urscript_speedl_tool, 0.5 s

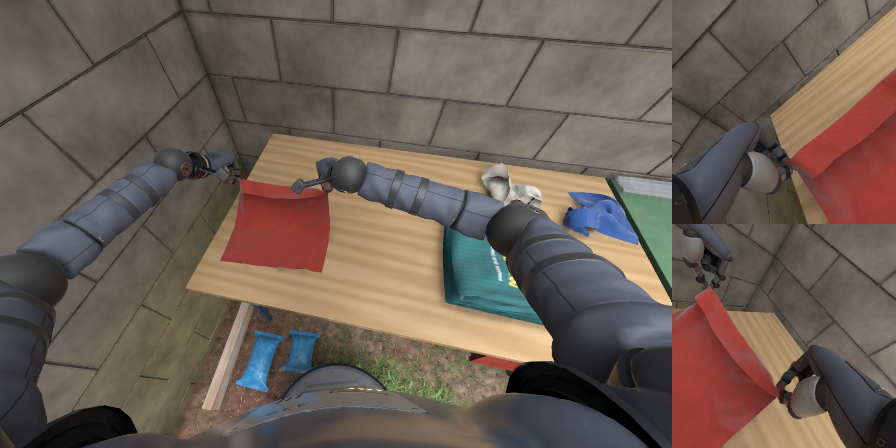R -29 535 495, -5 99 16, -31 -17 94, 0, tips 10 42 122, 17 53 124, 7 45 63, -10 43 56, -22 42 51. L -301 560 553, 5 99 16, -29 17 -94, 0, tips 14 -42 122, 17 -53 125, 7 -45 63, -10 -43 56, -22 -42 51. Base. Head -5 55. Camera 1495, 0 82 57, 100 0 0

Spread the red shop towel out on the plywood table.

speedl(in_tool([0.010, -0.019, 0.014, 0.04, 0.01, 0.00]), a=5) # right
rq_move(255) # right
set_thumb([0.000, 0.000, 0.000]) # right
set_index([0.000, 0.000, 0.000]) # right
set_middle([0.000, 0.000, 0.000]) # right
set_ring([0.000, 0.000, 0.000]) # right
set_little([0.000, 0.000, 0.000]) # right
speedl(in_tool([0.000, 0.030, 0.002, -0.04, 0.00, 0.00]), a=5) # left
rq_move(255) # left
set_thumb([0.000, 0.000, 0.000]) # left
set_index([0.000, 0.000, 0.000]) # left
set_middle([0.000, 0.000, 0.000]) # left
set_ring([0.000, 0.000, 0.000]) # left
set_little([0.000, 0.000, 0.000]) # left
set_base([0.000, 0.000, 0.000])
set_head([0.00, 0.00])
